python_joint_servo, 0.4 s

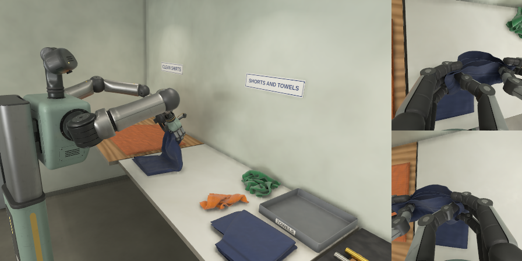R joints 109 19 -107 86 -65 -10 -101, 707 -62 218, 53 5 -84, -15 -97 -16, 2, tips 0 -5 142, 23 -1 142, 0 14 147, -23 3 144. L joints 107 24 -107 80 -52 4 -138, 730 50 218, 44 -31 -84, -36 -92 16, 2, tips 0 4 142, 23 1 142, 0 -15 148, -23 -4 144. Torso joints 706. Base. Camera -294 -1153 722, 69 66 -30, 70 -71 5
right.servo_j([1.897, 0.328, -1.862, 1.498, -1.134, -0.182, -1.769])
right.gripper.move(0.002)
right.move_thumb(0.000, -0.005, 0.142)
right.move_index(0.023, -0.001, 0.142)
right.move_middle(0.000, 0.014, 0.147)
right.move_ring(-0.023, 0.003, 0.144)
left.servo_j([1.860, 0.414, -1.870, 1.388, -0.904, 0.073, -2.412])
left.gripper.move(0.002)
left.move_thumb(0.000, 0.004, 0.142)
left.move_index(0.023, 0.001, 0.142)
left.move_middle(0.000, -0.015, 0.148)
left.move_ring(-0.023, -0.004, 0.144)
torso.move(0.706)
base.move(0.000, 0.000, 0.000)

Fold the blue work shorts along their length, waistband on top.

right.servo_j([1.893, 0.350, -1.884, 1.661, -1.134, -0.305, -1.652])
right.gripper.move(0.000)
right.move_thumb(0.000, 0.012, 0.132)
right.move_index(0.023, -0.001, 0.141)
right.move_middle(0.000, -0.003, 0.141)
right.move_ring(-0.023, -0.002, 0.141)
left.servo_j([1.840, 0.518, -1.868, 1.592, -0.853, -0.069, -2.369])
left.gripper.move(0.000)
left.move_thumb(0.000, -0.012, 0.132)
left.move_index(0.023, 0.002, 0.141)
left.move_middle(0.000, 0.003, 0.141)
left.move_ring(-0.023, 0.003, 0.141)
